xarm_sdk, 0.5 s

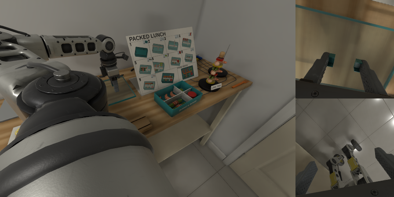R 330 -279 268, 0 0 -100, -50 -87 0, 110. L 188 584 59, 0 0 -100, -5 -100 0, 58. Base. Head 59 43. Camera 83 72 425, 38 63 -68, 86 -51 0
right.set_servo_cartesian([329.6, -278.8, 268.3, -179.9, -0.2, -30.0])
right.set_gripper_position(850)
left.set_servo_cartesian([187.6, 583.6, 58.6, 180.0, 0.1, -3.0])
left.set_gripper_position(445)
base.move(0.0, 0.0, 0.0)
head.move(59.3, 42.6)

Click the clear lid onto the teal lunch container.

right.set_servo_cartesian([329.5, -278.9, 268.3, -179.9, -0.2, -30.0])
left.set_servo_cartesian([187.1, 583.9, 194.3, 179.9, 0.1, -2.9])
left.set_gripper_position(367)
base.move(-0.1, 0.0, 0.0)
